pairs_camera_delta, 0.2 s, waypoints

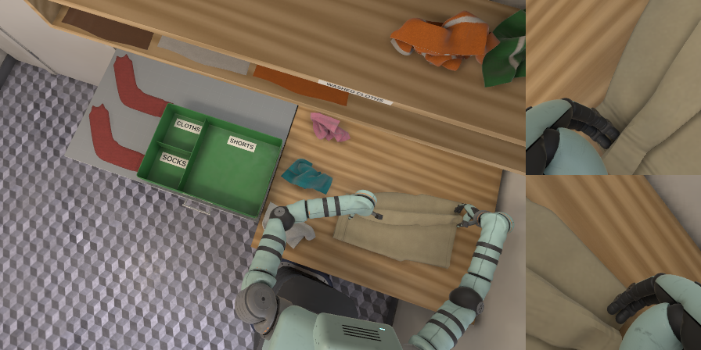R 796 175 1243, -8 52 85, 23 -82 52, 53, tips 13 6 105, 17 72 105, 3 72 105. L 358 145 1248, -12 65 75, -21 72 -66, 53, tips 13 -6 105, 18 -72 105, 3 -72 105. Base. Camera 2073, 0 -21 -98

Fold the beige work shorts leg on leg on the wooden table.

R: position x=-3 y=+0 z=-2 rotation rx=+1.9 ry=+0.3 rz=-0.6 grip=+1 thumb thumb_x=+0 thumb_y=-1 thumb_z=+0 index index_x=+0 index_y=+0 index_z=+0 middle middle_x=-1 middle_y=-1 middle_z=+0 | L: position x=+3 y=+0 z=-2 rotation rx=+2.5 ry=+0.8 rz=-0.7 grip=+1 thumb thumb_x=+0 thumb_y=+0 thumb_z=+0 index index_x=+0 index_y=-1 index_z=+0 middle middle_x=+0 middle_y=+0 middle_z=+0 | base forward=+0 left=+0 turn_left=+0.0
